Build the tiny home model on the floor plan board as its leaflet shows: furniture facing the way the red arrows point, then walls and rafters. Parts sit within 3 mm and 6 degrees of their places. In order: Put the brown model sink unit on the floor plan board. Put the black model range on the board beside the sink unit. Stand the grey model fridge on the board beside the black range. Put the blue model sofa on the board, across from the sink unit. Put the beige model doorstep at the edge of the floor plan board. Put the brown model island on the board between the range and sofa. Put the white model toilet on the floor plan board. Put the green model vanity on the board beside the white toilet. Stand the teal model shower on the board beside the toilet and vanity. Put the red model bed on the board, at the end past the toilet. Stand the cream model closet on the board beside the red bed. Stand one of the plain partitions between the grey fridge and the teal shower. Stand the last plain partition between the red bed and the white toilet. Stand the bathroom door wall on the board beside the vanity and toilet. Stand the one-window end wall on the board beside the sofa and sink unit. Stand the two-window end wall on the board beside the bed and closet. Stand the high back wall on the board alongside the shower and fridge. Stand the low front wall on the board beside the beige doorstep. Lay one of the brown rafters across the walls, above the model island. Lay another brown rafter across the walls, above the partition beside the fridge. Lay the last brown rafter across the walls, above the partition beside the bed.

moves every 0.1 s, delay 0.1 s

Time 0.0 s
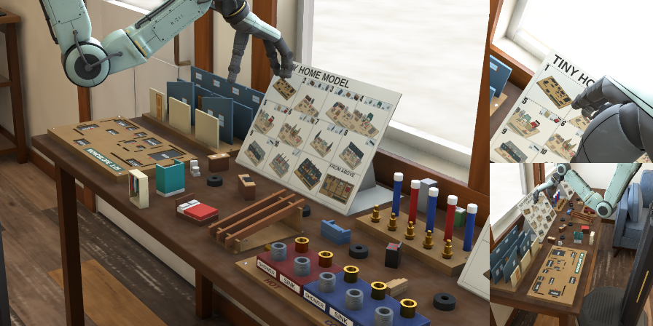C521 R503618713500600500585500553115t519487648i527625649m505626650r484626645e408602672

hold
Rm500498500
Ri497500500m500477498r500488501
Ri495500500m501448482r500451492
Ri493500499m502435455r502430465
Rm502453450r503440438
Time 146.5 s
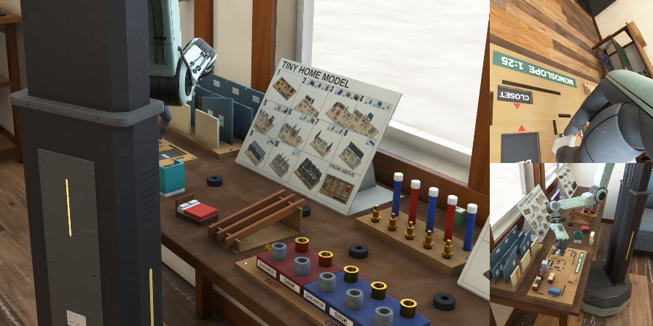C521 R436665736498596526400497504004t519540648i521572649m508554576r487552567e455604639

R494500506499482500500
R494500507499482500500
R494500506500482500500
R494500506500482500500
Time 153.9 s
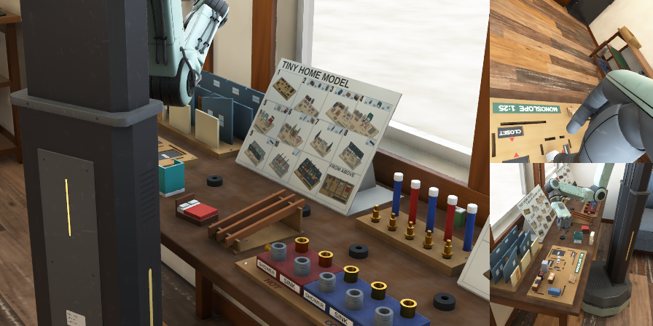C521 R441635725495599514401493510017t519531648i520581650m508552590r487548580e457604638

R501499500 B500500469
B500500463
R501500500 B500500457
B500500452
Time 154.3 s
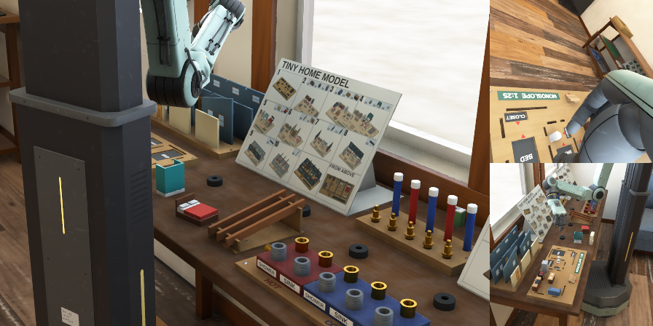C521 R454635725496599515402493520017t519531648i520581650m508552590r487548580e460604637

B500500447
R500500499500501500500 B500500443
B500500439
R501500500 B500500437
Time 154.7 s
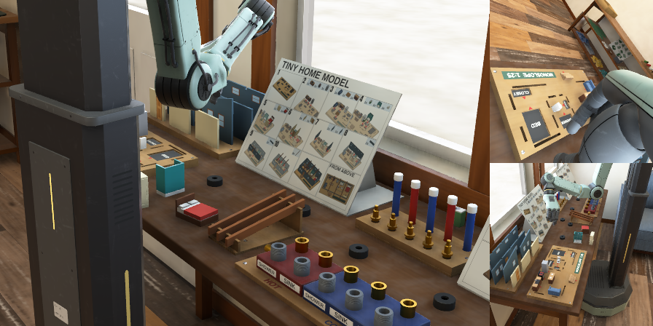C521 R474635721499599515407493536017t519531648i520581650m508552590r487548580e466604633

B500500435
B500500433
B500500433
B500500434
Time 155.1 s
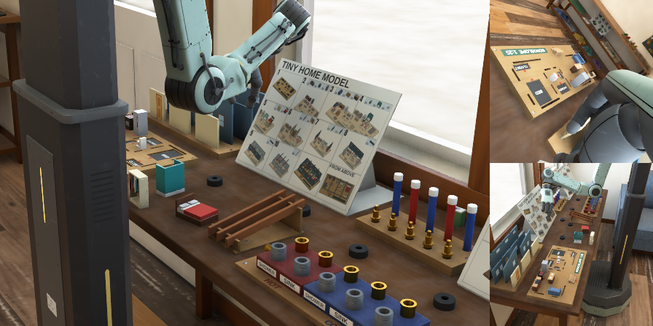C521 R494635714501599515415493552017t519531648i520581650m508552590r487548580e472604628

B500500435
B500500436
B500500439
B500500443
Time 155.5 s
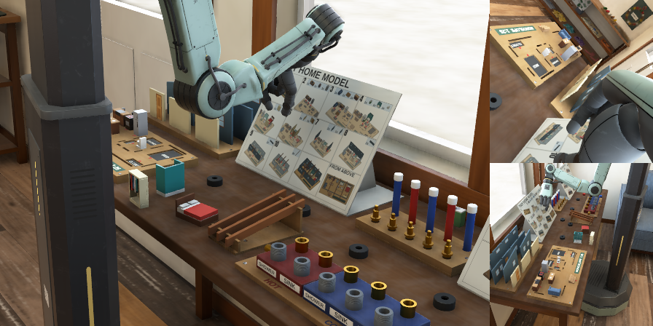C521 R519635699505599515429493570017t519531648i520581650m508552590r487548580e477604621

B500500447
R499500500 B500500451
B500500456
B500500462
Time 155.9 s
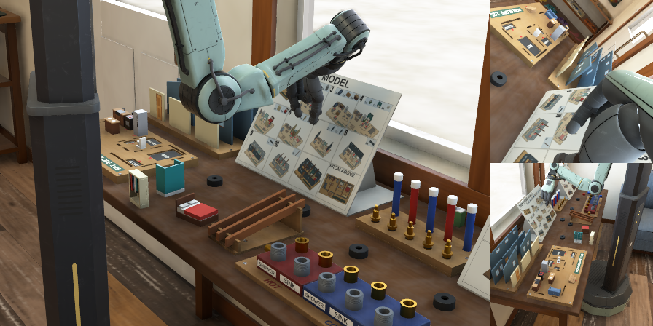C521 R534635684507599514442493581017t519531648i520581650m508552590r487548580e479604615

B500500469
B500500475
R500500501 B500500481
B500500489
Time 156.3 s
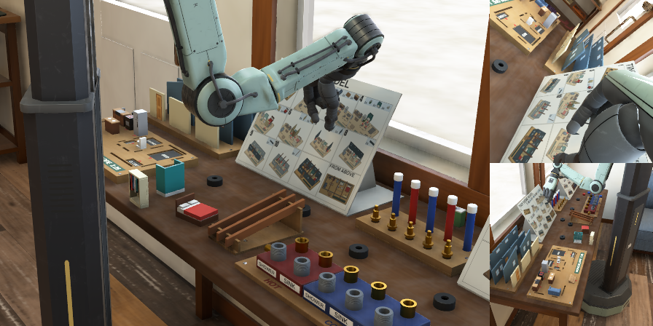C521 R542635675509599513450493586017t519531648i520581650m508552590r487548580e480604611

R499499501500499500500 B500500496
hold
hold
hold
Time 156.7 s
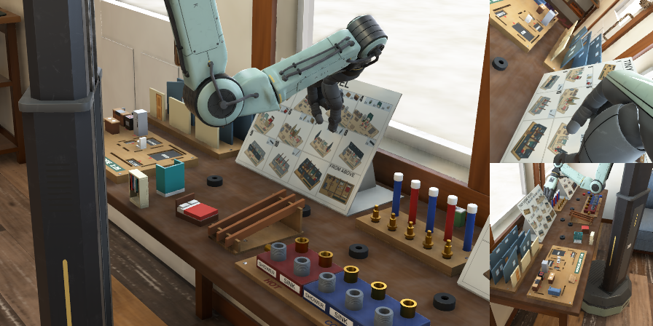C521 R543635673509599513451493587017t519531648i520581650m508552590r487548580e481604611

R504497496500502500500
R509494492500505501500
R516497485500510501500
R522502480500514502500
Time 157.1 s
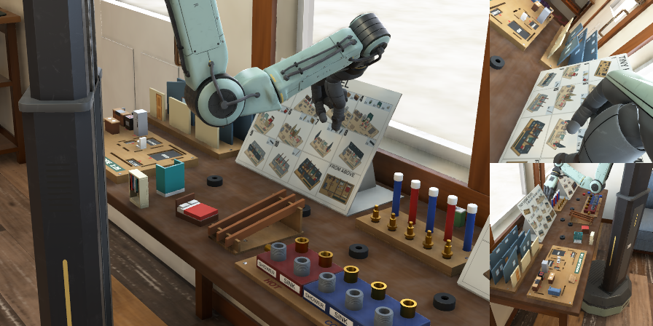C521 R546633670509599512456492590017t519531648i520581650m508552590r487548580e481604610

R526505476500516502500
R529506475500518502500
R531507476500518501500
R532508478500518501500
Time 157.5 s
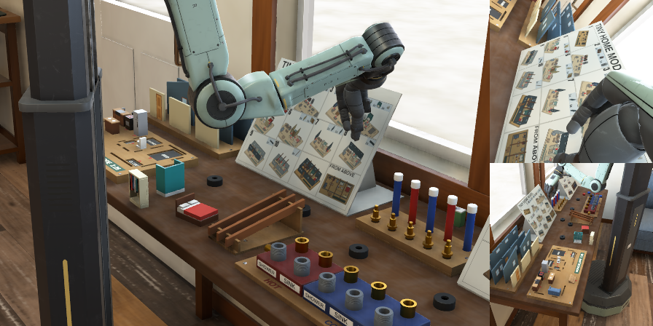C521 R558635660508599511481491598017t519531648i520581650m508552590r487548580e483603608

R532508480500518502500
R533508481500518501500
R534508482500518501500
R534507484501518501500
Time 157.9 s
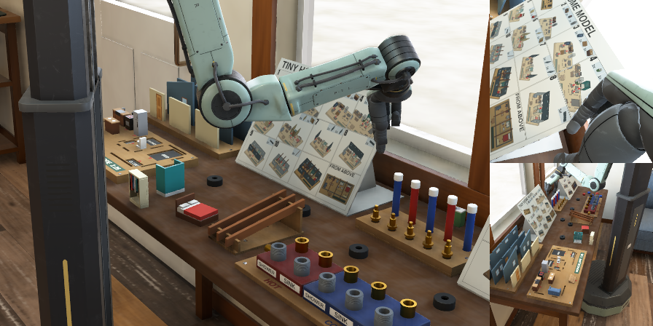C521 R572639651508599509509490599017t519531648i520581650m508552590r487548580e486603606

R535507486501519501500
R536507488501519500500
R537508490501518500500
R538508492501518500500
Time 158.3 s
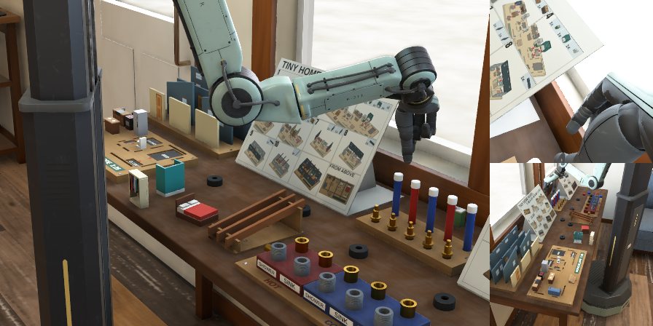C521 R586642645507599509533489594017t519531648i520581650m508552590r487548580e492601605

R538507494501518500500
R538509495501518500500
R537518497501517500500
R534527499501516500500
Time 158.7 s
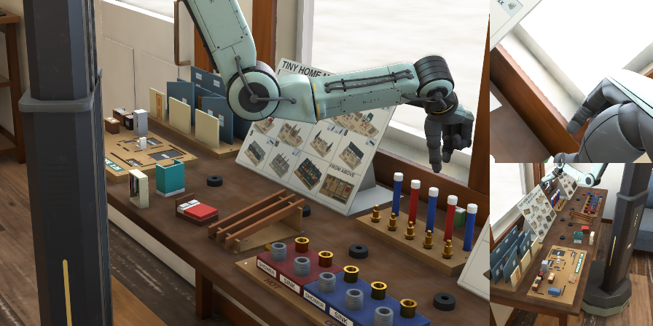C521 R603646641508599509558488581017t519531648i520581650m508552590r487548580e500598605

R524535500501511499500
R513539500500506499500
R504533500500503499500
R501522501
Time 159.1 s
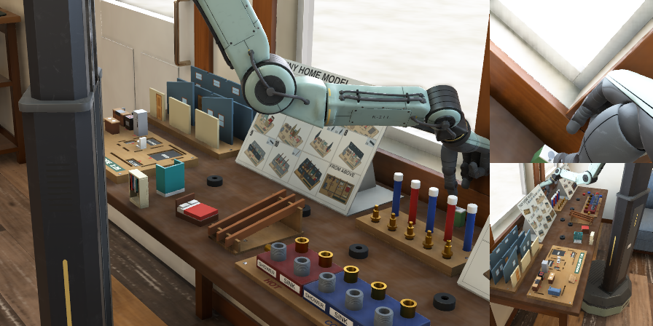C521 R614662641508599509571488569017t519531648i520581650m508552590r487548580e507595605

R500511501
hold
hold
R499500500
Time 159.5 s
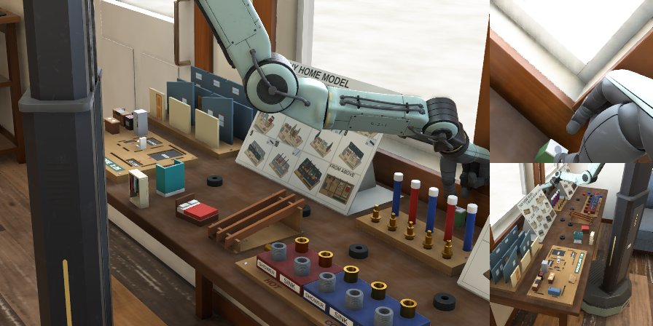C521 R614666641509599509571487569017t519531648i520581650m508552590r487548580e508595606

hold
R500502500
R500507500
R500511500500501500500
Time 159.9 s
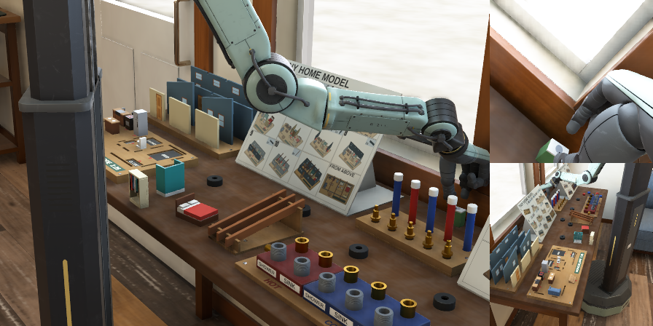C521 R614667641509599509571487569017t519531648i520581650m508552590r487548580e507595606

R500514500
R500515500
R500512500
R500508500
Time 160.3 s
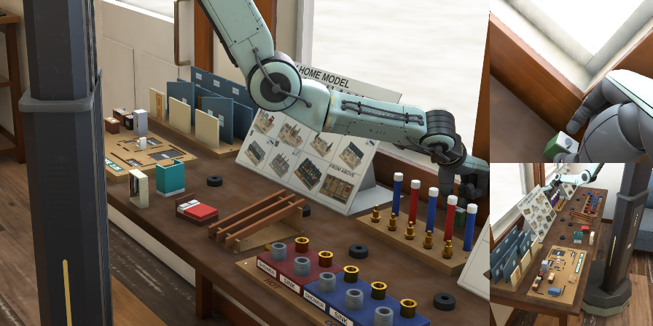C521 R614673641509599509572487568017t519531648i520581650m508552590r487548580e509594606

hold
hold
hold
Rt500503500i500497500
Rt500505500i500496500
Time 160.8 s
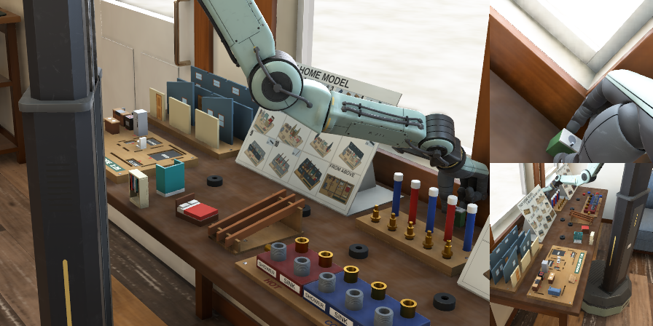C521 R614675641509599509572487568017t519531648i520581650m508552590r487548580e510594606

Ri500496500
Rt500504500i501495500
Rt500503500i501495500
Rt500503500i501495500
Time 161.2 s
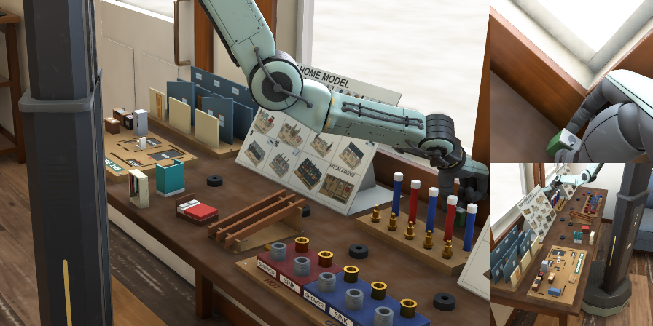C521 R614675641509599509572487568009t520536648i521576650m508552590r487548580e510594606

Rt500503500i500495500
Rt500501500i500498500
Rt500505498i500495498m500500498r500500498
Rt501509498i502492497m500499496r500500496
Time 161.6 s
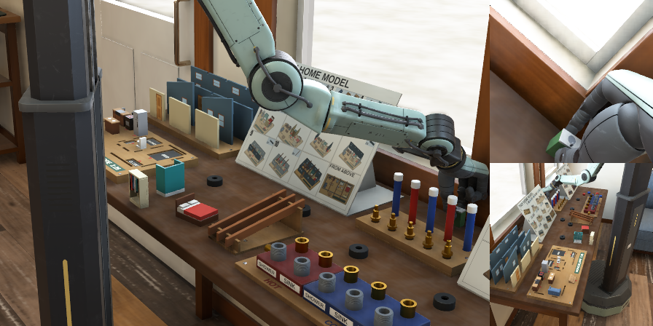C521 R614675641509599509572487568007t520537649i521573651m508552590r487548580e510594606

R500497499t501509497i502491497
R500490499t501510498m500500496r500500496
R500485500m500500496r500500497
R500484501m500500496r500500497
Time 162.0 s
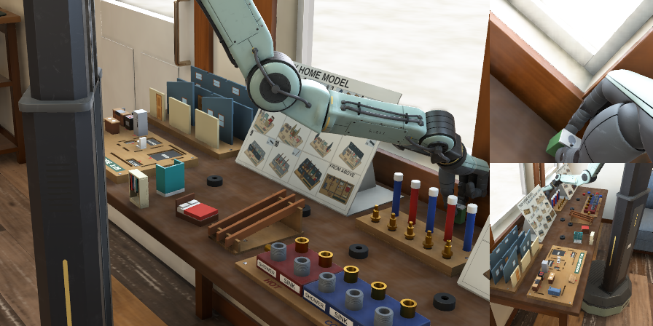C521 R614672641509599509572487568005t520538648i522572650m508552585r487548575e509594606

R499488501m500500496r500501497
hold
R500499500500500500500m500500496r500501497
hold
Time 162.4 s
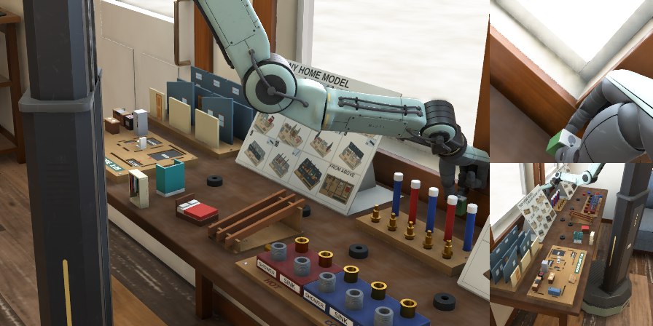C521 R614668641509599509572487568005t519538649i522572650m508552580r487549571e507595606

Rm500501497r500501497
hold
R500499500
R500492500m500501498r500502499
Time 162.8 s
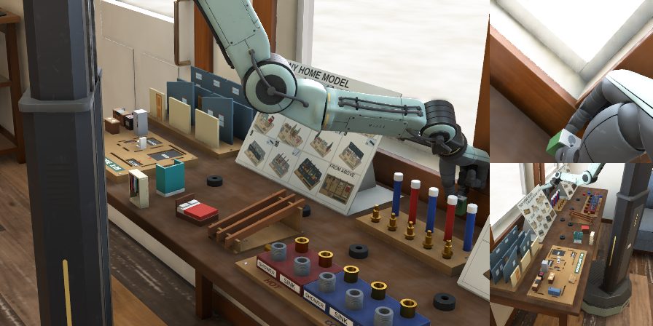C521 R614668641509599509572487568005t519538649i522572650m508553577r487550568e507595606

R500484500
R499471500
R497460500
R491455499500501500500
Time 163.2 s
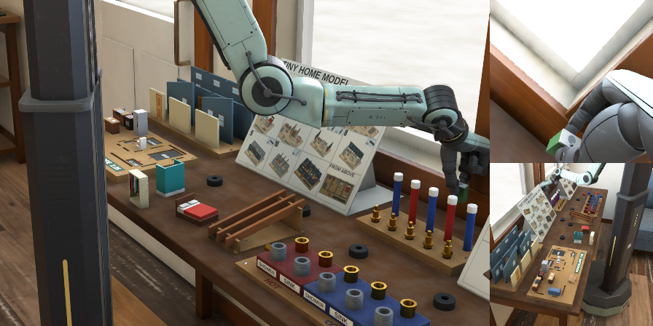C521 R614658641510599509572487568006t519538649i522572650m508554575r487552567e505596606

R482456499500503500500
R468467499500504501500
R456481499500505501500
R450493501499507501500
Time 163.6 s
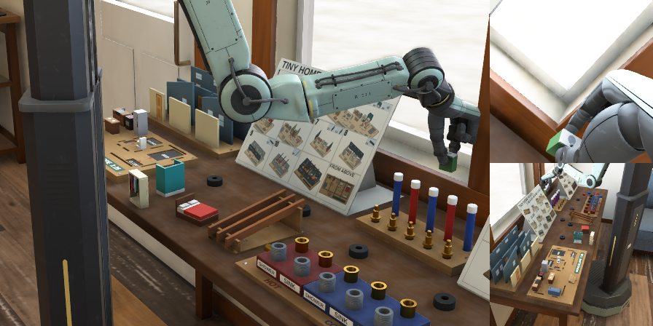C521 R603641640510599509575487565006t519538649i522572650m508554575r487552567e496600605

R448500505499507501500
R448503510500507501500t502510497
R449503515500508502500
R450503519500508502500
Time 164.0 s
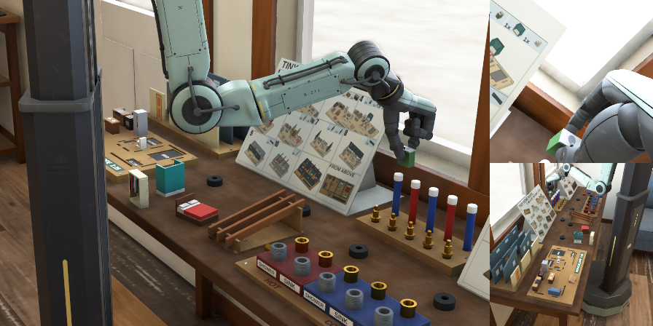C521 R584641642511599507581487557006t519538649i522572650m508554575r487552567e472605604

R452503521500508501500
R454502523500508501500
R457502525500507501500
R461502525500507501500
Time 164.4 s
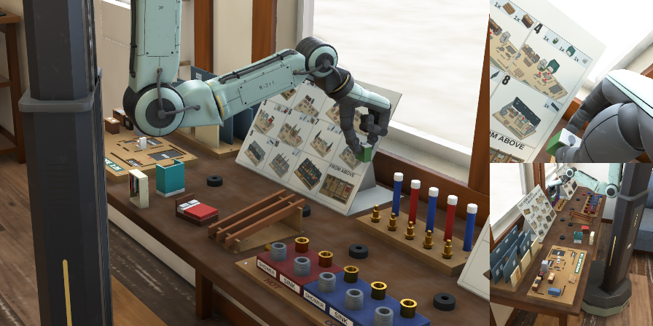C521 R560642653510599505589489544006t520539648i522573650m508554575r487552567e453605600

R465503525500507501500
R467502525500506501500
R467502526501506501500
R469502526501506501500
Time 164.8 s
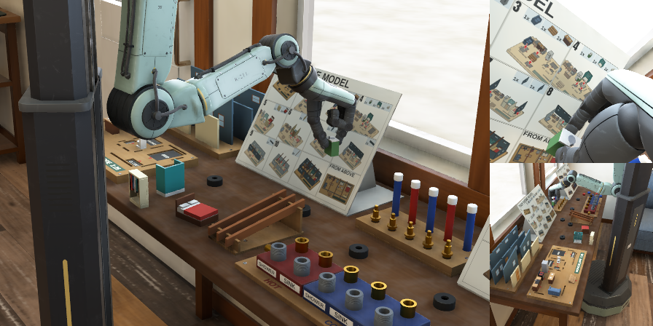C521 R544642664511599503593489535006t520539648i522573650m508554575r487552567e448604592

R470502527500506501500
R470502528500506501500
R470502529500506502500
R469502531500507502500
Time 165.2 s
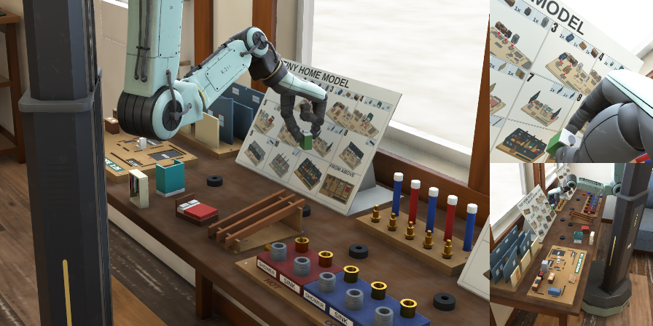C521 R532643675511599503596489526006t520539648i522573650m508554575r487552567e453604589

R467502533500507502500
R465502536500507502500
R465502538500508502500
R465502539500508502500
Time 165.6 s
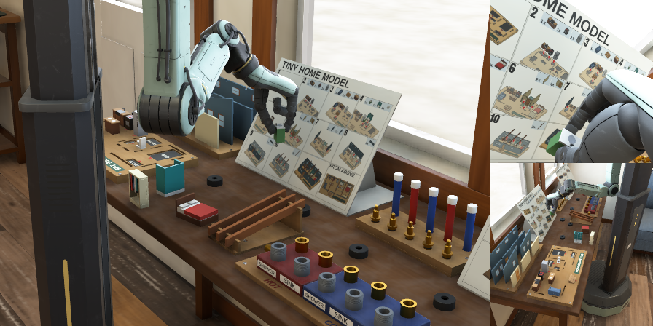C521 R517644689510599502598490515006t520539648i522573650m508554575r487552567e460606598

R464503540500508502500
R464503540500508502500
R465502539500507502500
R465502539500507502500
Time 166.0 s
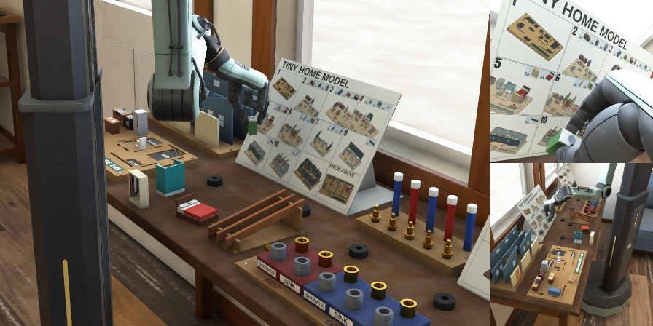C521 R499645709510600501600490501006t520539648i522573650m508554575r487552567e462605616

R465501538500508502500
R468501536500508502500
R471501532500506502500
R478501524500504501500
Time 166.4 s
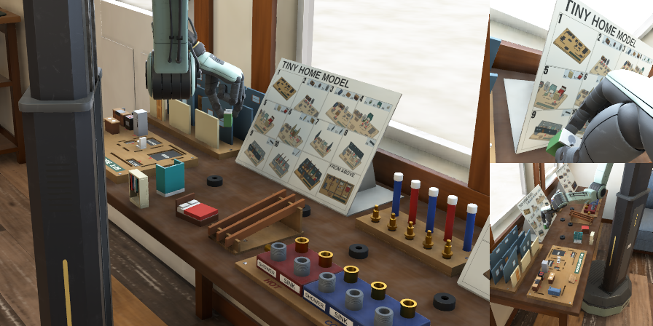C521 R485646725509600500599492489006t520539648i522573650m508554575r487552567e458600637

R486500515500503501500
R494500506
hold
R500500500t503509498i500492498
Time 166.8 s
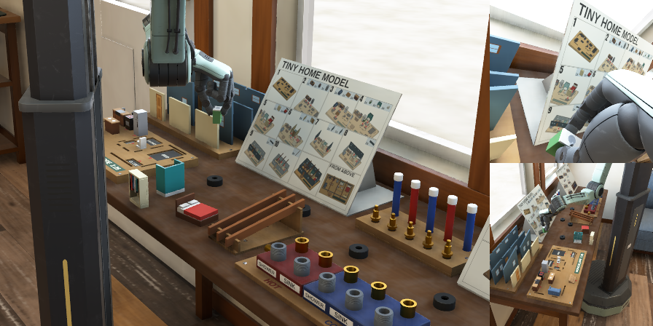C521 R479646731508600499599492485006t520539648i522573650m508554575r487552567e456596647

hold
B500500499
B497500496
B491500491
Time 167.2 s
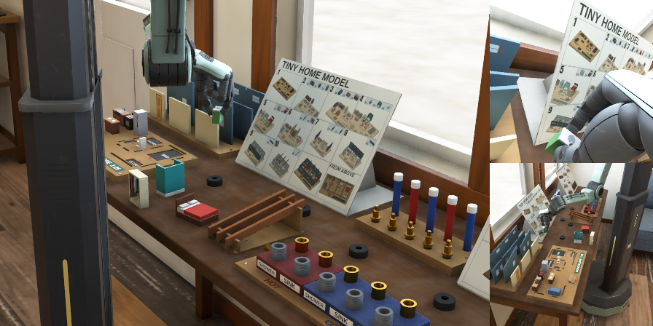C521 R479646731507600499599493485006t522539648i521573650m508554575r487552567e456596647

B485500484
Rt500509497i501491497 B479500477
R499499499 B473501471
B467501465
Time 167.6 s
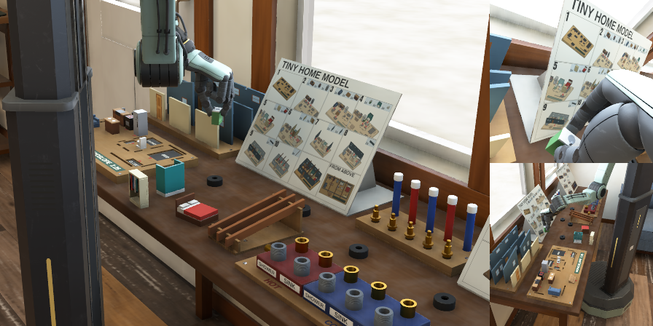C521 R479646728507600499598493480006t521539648i521573650m508554575r487552567e451596646

B462501461
R500500500 B457502456
B453502450
B449502448
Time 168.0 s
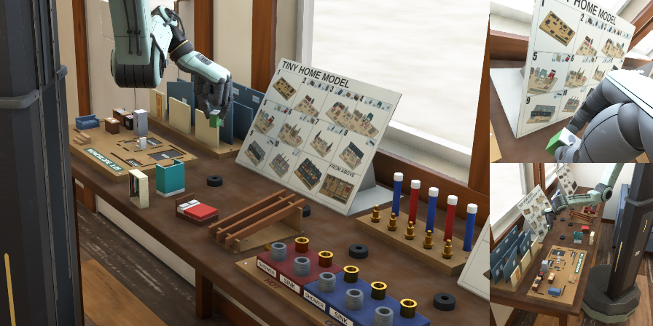C521 R478646722507600498594493467006t521539648i521573650m508554575r487552567e440596644

B445503444
B442503439
B440504438
B438504436
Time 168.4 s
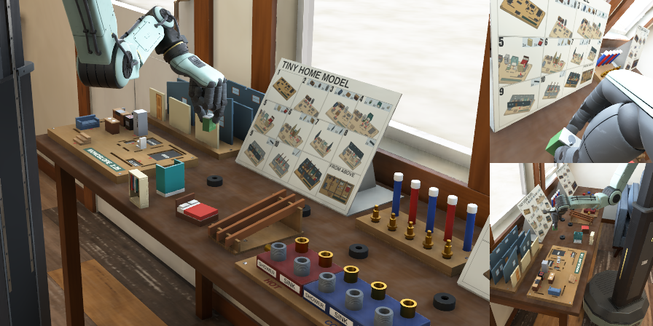C521 R474646714507600497587493451006t521539648i521573650m508554575r487552567e424596643

B437504436
Rt499509498 B437504436
B437504435
B437504436
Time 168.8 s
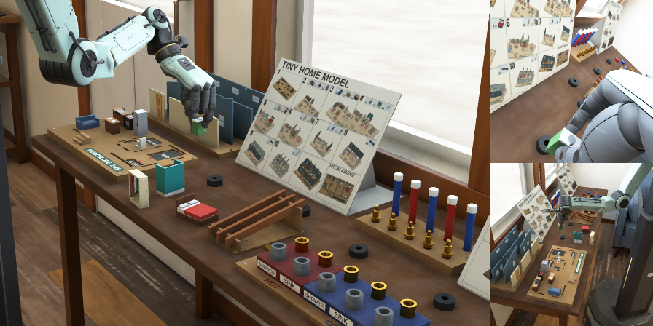C521 R468646705506600496575493434006t520538648i521573650m508554575r487552567e405596647

B438504437
B441504439
B443504442
B446503445
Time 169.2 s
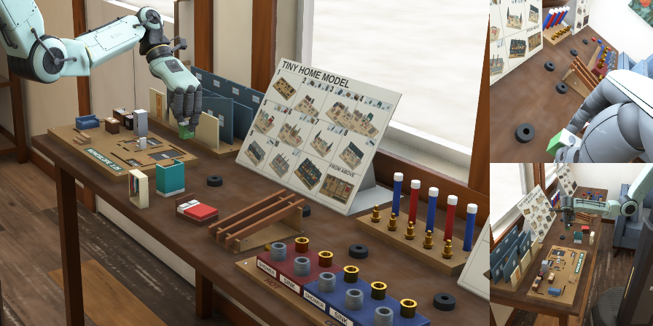C521 R461646699505600494561493421006t519538648i521573650m508554575r487552567e387596654

B450503450
B454503453
B459502458
B464502464
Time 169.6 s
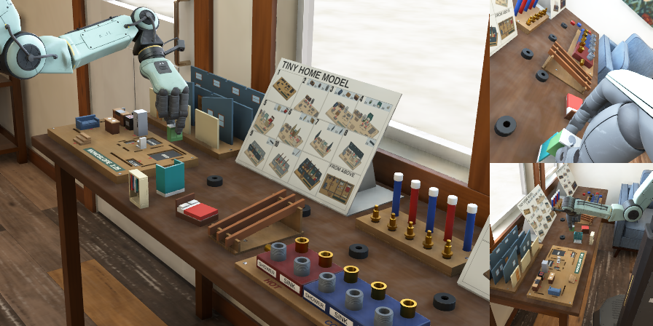C521 R454646695504600494547493412006t519538648i521573650m508554575r487552567e373596662

B469502469
B474501475
R500500500 B480501482
B487501486
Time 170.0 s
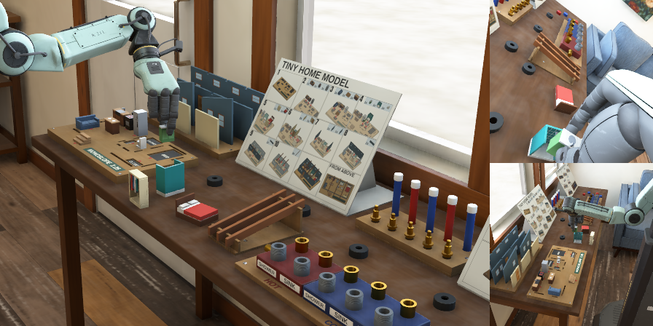C521 R450646693503600493539493408006t519538648i521573650m508554575r487552567e366596668

R501500500 B493501492
B498501499
B500501507
B501501517
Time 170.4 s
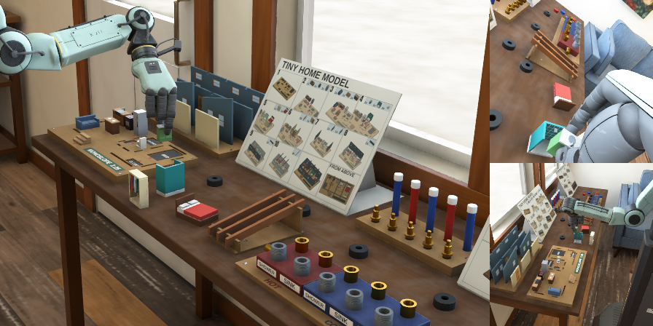C521 R449646694503600493538493408006t519538648i521573650m508554575r487552567e364596671

B500501528
R499499502 B500501538
B500501547
B500501553
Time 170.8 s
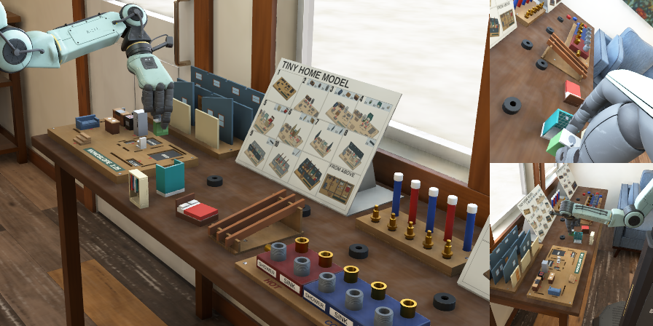C521 R444646707504600494547493412006t519538648i521573650m508554575r487552567e363596675

B500501558
B500501561
R499500500 B500501561
B499501559
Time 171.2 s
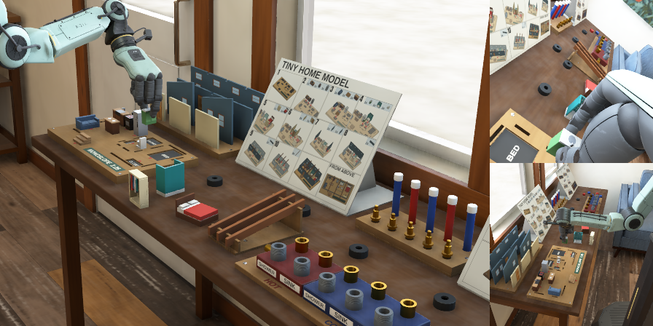C521 R434646729505600494562493422006t519538648i521573650m508554575r487552567e360596682

B499501555
B499501551
B499501544
B499501535
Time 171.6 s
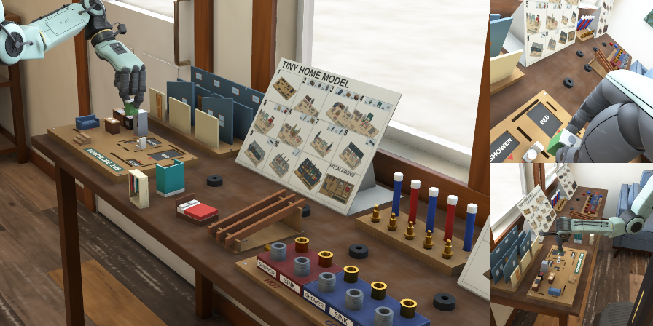C521 R421646747506600495574492433006t519538648i521573650m508554575r487552567e355596689

B500501525
R501500499t502510497 B500501514
hold
R501500499
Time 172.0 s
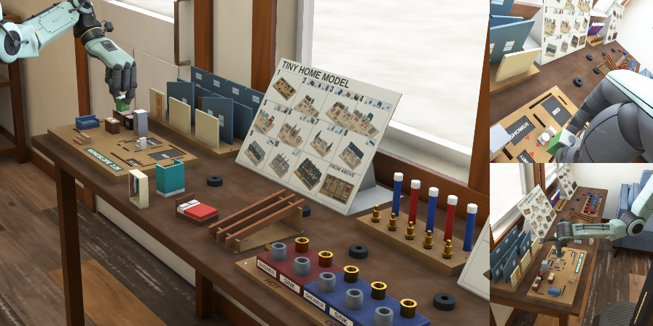C521 R415646754506600496578492438006t519539648i521573650m508554575r487552567e353596692

hold
hold
R501503500500502500500 B500500500
R502508501500504500500
